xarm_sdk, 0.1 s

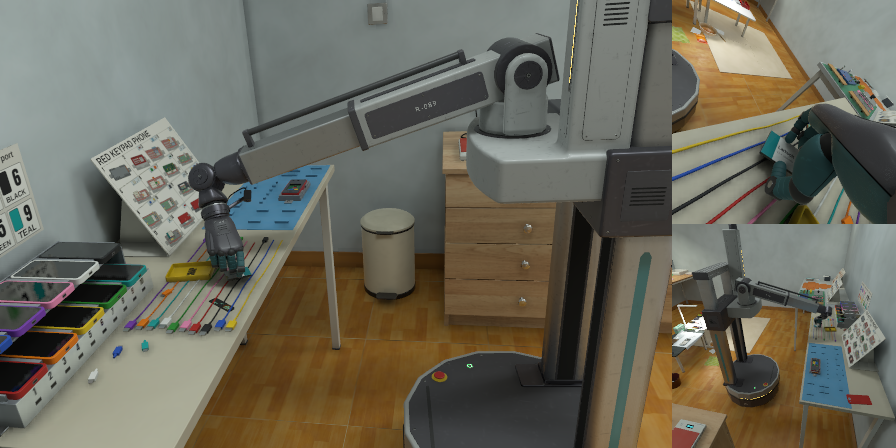R 676 142 796, 1 0 -100, -47 88 0, 11, tips 17 25 104, 18 70 106, 6 32 75, -8 29 68, -17 30 60. Base. Camera 306 1245 1405, 11 -91 -40, -99 -9 -7
arm.set_servo_cartesian([675.8, 142.3, 796.1, -179.9, 0.4, -152.1])
arm.set_gripper_position(105)
arm.move_thumb(17.3, 24.7, 104.3)
arm.move_index(17.7, 70.1, 105.6)
arm.move_middle(6.5, 32.3, 74.7)
arm.move_ring(-7.8, 28.5, 68.0)
arm.move_little(-16.9, 30.3, 59.6)
base.move(0.0, 0.0, 0.0)

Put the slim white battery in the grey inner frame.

arm.set_servo_cartesian([676.5, 141.9, 800.5, -179.9, 0.4, -152.1])
arm.set_gripper_position(0)
arm.move_thumb(17.3, 27.8, 103.1)
arm.move_index(18.2, 65.5, 104.0)
arm.move_middle(6.5, 32.5, 73.1)
arm.move_ring(-7.9, 28.2, 66.1)
arm.move_little(-16.2, 30.4, 59.8)
